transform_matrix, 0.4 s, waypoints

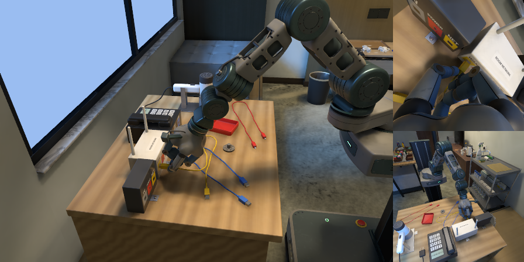R 706 207 47, 50 -1 -87, -1 -100 0, 4, tips 0 -11 157, -16 0 127, 0 12 158, 23 0 96. Camera 493 912 638, 16 -83 -54, -99 -17 -3
matrix: 0.866 -0.011 0.500 0.706 -0.008 -1.000 -0.007 0.207 0.500 0.002 -0.866 0.047; gripper: 0.004; thumb: 0.000 -0.011 0.157; index: -0.016 0.000 0.127; middle: 0.000 0.012 0.158; ring: 0.023 0.000 0.096

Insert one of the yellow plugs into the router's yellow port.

matrix: 0.866 -0.011 0.500 0.714 -0.008 -1.000 -0.007 0.207 0.500 0.002 -0.866 0.047; gripper: 0.001; thumb: 0.000 -0.010 0.157; index: -0.019 0.000 0.123; middle: 0.000 0.009 0.156; ring: 0.024 0.000 0.098
